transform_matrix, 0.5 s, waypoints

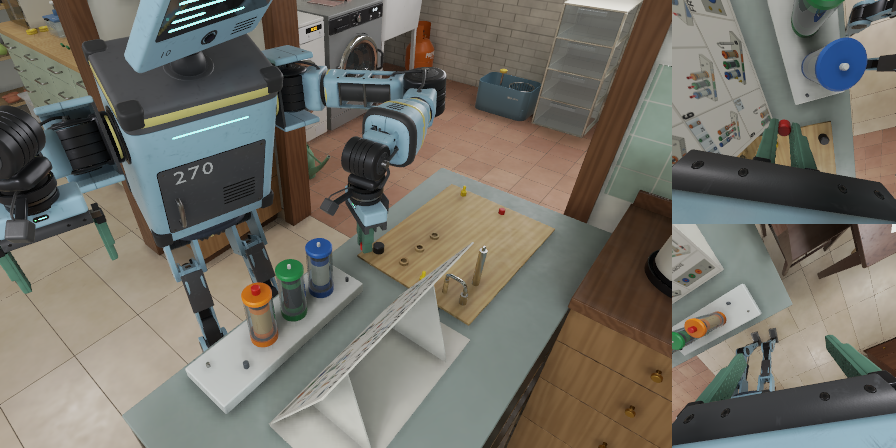R 391 -331 1184, 0 0 -100, 0 -100 0, 110. L 451 181 1012, 1 1 -100, -97 26 0, 17. Base. Camera 1023 -263 1650, -65 42 -63, 56 83 -2
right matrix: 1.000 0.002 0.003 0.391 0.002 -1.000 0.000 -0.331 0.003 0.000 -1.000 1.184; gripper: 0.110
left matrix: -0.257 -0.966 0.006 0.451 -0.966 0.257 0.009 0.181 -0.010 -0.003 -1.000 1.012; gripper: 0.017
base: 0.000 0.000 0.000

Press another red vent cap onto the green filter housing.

right matrix: 1.000 0.002 0.002 0.391 0.002 -1.000 0.001 -0.331 0.002 -0.001 -1.000 1.183
left matrix: -0.258 -0.966 0.004 0.417 -0.966 0.259 0.006 0.068 -0.006 -0.002 -1.000 1.040; gripper: 0.008
